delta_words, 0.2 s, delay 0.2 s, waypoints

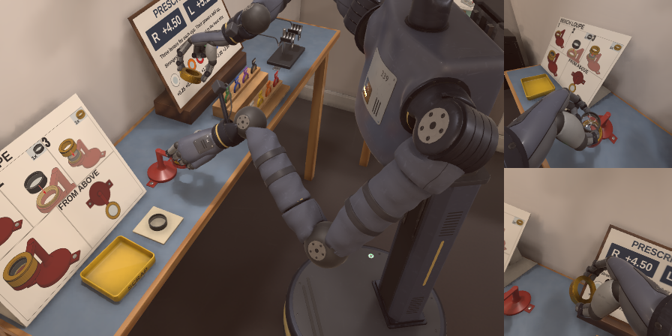R -160 692 1105, -38 90 -22, -87 -27 40, 51, tips 14 12 124, 24 78 126, 6 79 126, -10 43 56, -22 42 51. L -178 780 888, -43 70 57, 79 0 61, 24, tips 15 -19 124, 15 -72 125, 6 -44 70, -10 -40 62, -21 -39 56. Base. Camera 1702, 0 69 73, 100 0 0

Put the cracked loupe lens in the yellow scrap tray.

R right 0 close 14t503525496i498489499m499488497r500500500l501499501 L left 40 near 80 tipnear 2 ccw 8 tipright 3 close 15t501483497i502517496m500500496r500500497l500499497 B500500500
